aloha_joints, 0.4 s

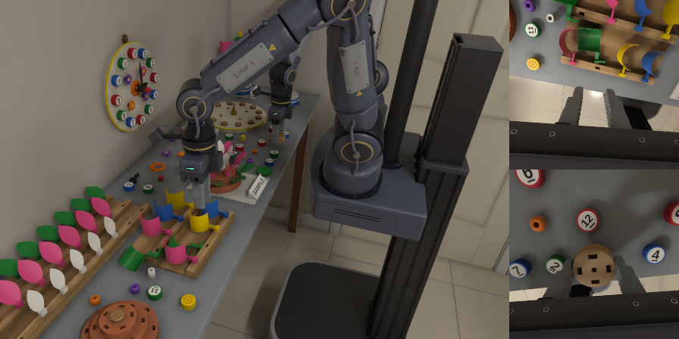R joints 3 35 12 131 -60 31 65, 331 -161 46, 1 0 -100, -4 -100 0, 53. L joints 6 13 -25 108 -17 53 -14, 353 415 165, -4 1 -100, 11 -99 -1, 29. Torso joints 527. Base. Camera 52 1056 680, 24 -81 -53, -95 -31 4
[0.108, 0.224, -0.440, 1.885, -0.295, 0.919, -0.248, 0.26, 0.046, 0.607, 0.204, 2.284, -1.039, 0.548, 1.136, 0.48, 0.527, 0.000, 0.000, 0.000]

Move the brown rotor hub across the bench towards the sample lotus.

[0.321, 0.442, -0.421, 1.787, -0.194, 0.782, -0.583, 0.26, 0.046, 0.606, 0.204, 2.284, -1.038, 0.548, 1.136, 0.39, 0.527, 0.000, 0.000, 0.000]
